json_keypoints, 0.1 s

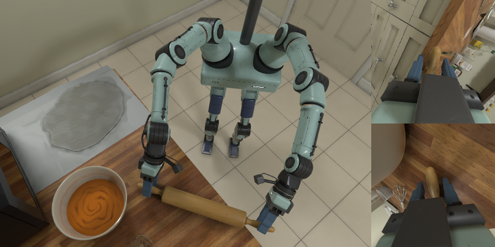R 662 -306 31, 51 -10 -86, -84 16 -51, 46. L 732 76 30, 72 -36 -60, 60 -11 79, 46. Camera 939 -151 955, -51 -6 -86, -13 99 1
{"right": {"points": [600.9, -294.0, 134.3, 689.4, -311.1, 48.4, 633.7, -300.7, 14.4]}, "left": {"points": [645.4, 118.8, 101.9, 751.4, 72.3, 56.3, 711.7, 79.5, 4.2]}}

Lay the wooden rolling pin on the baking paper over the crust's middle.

{"right": {"points": [600.9, -292.4, 134.6, 672.5, -307.8, 38.7, 650.6, -303.7, 25.2]}, "left": {"points": [645.2, 118.7, 101.7, 739.3, 74.5, 40.4, 723.7, 77.3, 19.9]}}
